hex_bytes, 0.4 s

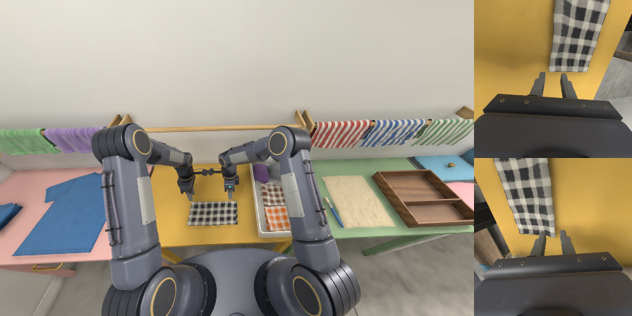R -34 735 397, 1 97 -25, -3 25 97, 28. L -232 734 387, 1 97 -25, 4 -25 -97, 31. Base. Head -3 49. Camera 803, 0 75 66, 100 0 0

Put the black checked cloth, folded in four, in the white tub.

89C78874E74E877AB6A8B73B8C96AC8AC7F48009A6800800800800800
